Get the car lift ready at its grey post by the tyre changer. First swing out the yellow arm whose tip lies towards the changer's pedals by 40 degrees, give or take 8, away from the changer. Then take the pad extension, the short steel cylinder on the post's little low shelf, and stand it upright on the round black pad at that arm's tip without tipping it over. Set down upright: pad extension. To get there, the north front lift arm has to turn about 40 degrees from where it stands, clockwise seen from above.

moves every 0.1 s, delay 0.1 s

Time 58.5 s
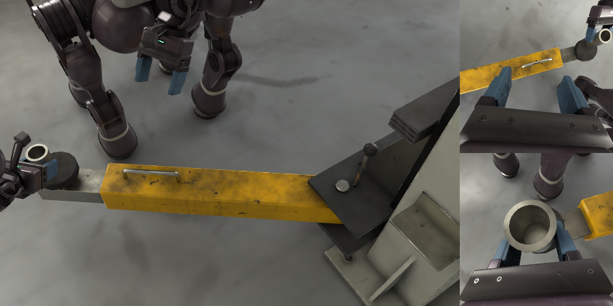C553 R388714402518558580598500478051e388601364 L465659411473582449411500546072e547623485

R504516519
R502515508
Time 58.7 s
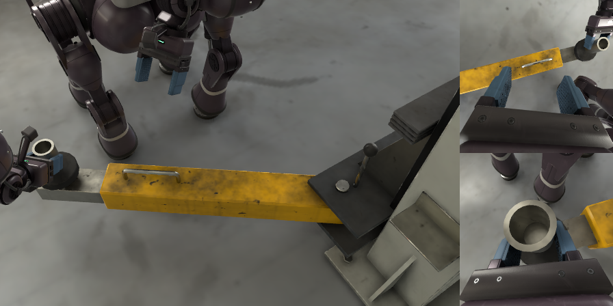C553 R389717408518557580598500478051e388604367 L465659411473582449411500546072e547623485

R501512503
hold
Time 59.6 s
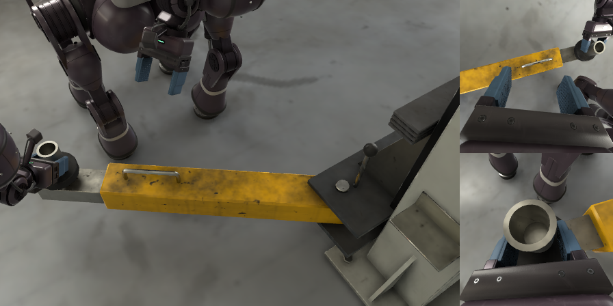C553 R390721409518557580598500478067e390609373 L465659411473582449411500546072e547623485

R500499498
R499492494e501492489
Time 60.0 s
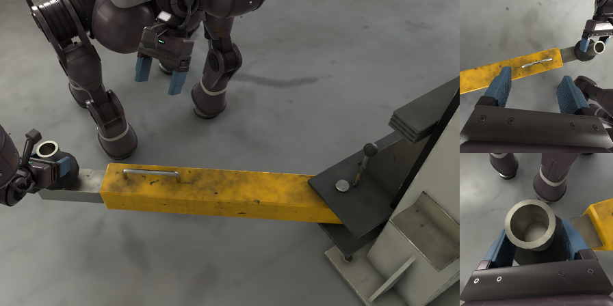C553 R389720408518557580598500478072e390608372 L465659411473582449411500546072e547623485

R492467475
R491463472
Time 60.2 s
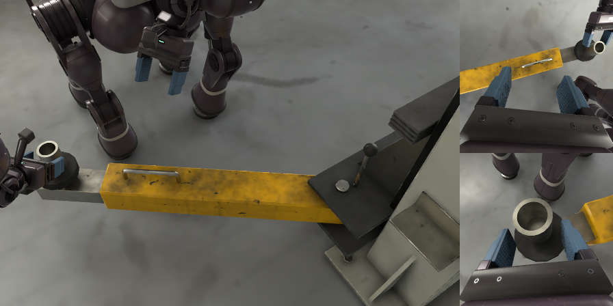C553 R389715404518557580598500478072e389603366 L465659411473582449411500546072e547623485

R490462472
R490466474e484466479
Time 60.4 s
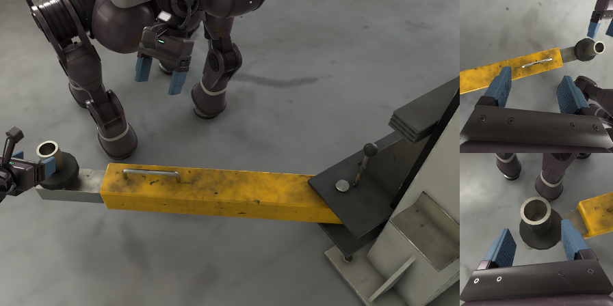C553 R386706397518558580598500478072e386595359 L465659411473582449411500546072e547623485

R492472479
R494480485
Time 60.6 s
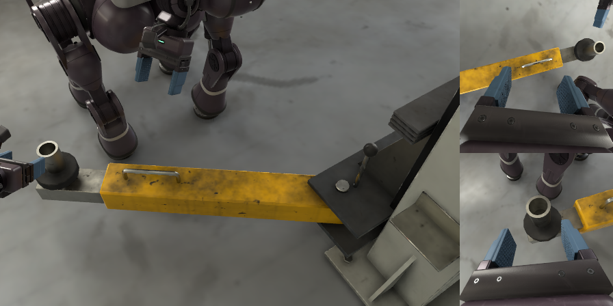C553 R384699392518558580598500478072e383587354 L465659411473582449411500546072e547623485

R496486489
R498493495
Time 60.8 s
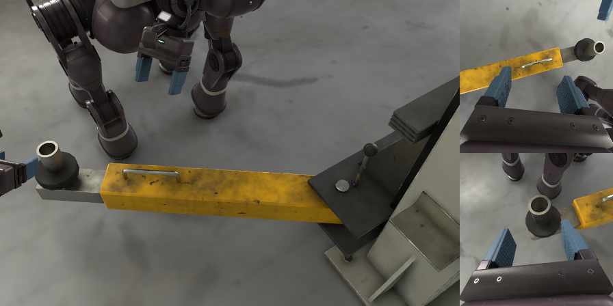C553 R384696390518558580598500478072e381583352 L465659411473582449411500546072e547623485

hold
hold
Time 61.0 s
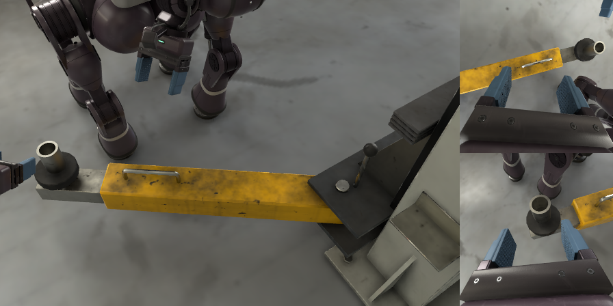C553 R383694388518557580598500478072e381581351 L465659411473582449411500546072e547623485

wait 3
R500501500
hold
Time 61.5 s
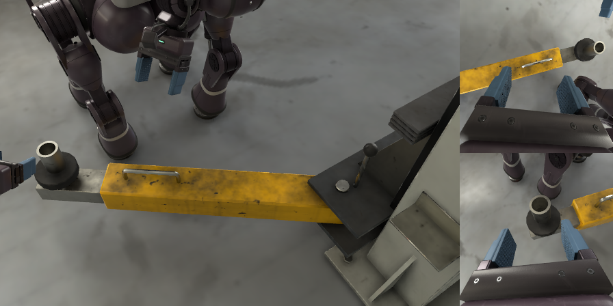C553 R383694388518557580598500478072e381581351 L465659411473582449411500546072e547623485

R500501500
hold
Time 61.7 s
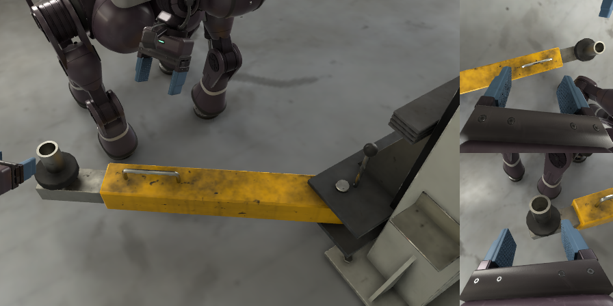C553 R383694388518557580598500478072e381581351 L465659411473582449411500546072e547623485

hold
hold
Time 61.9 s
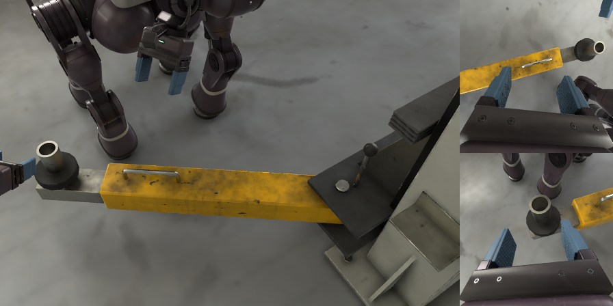C553 R383694388518557580598500478072e381582351 L465659411473582449411500546072e547623485

hold
hold
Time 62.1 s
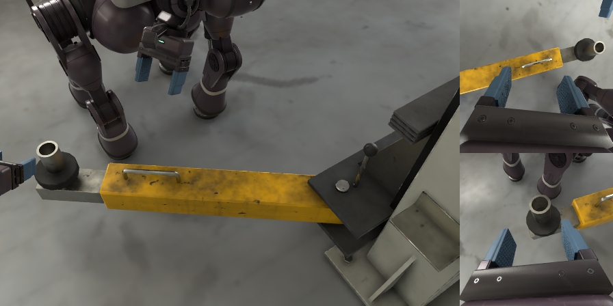C553 R383694388518557580598500478072e381582351 L465659411473582449411500546072e547623485

hold
hold
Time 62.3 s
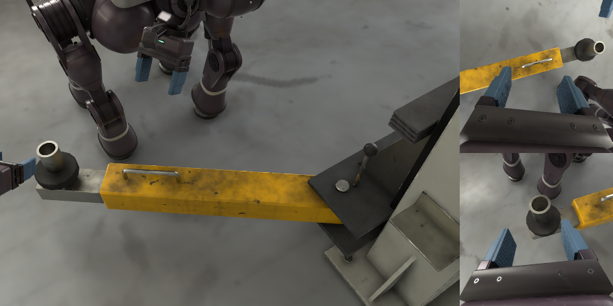C553 R383694388518557580598500478072e381582351 L465659411473582449411500546072e547623485

done
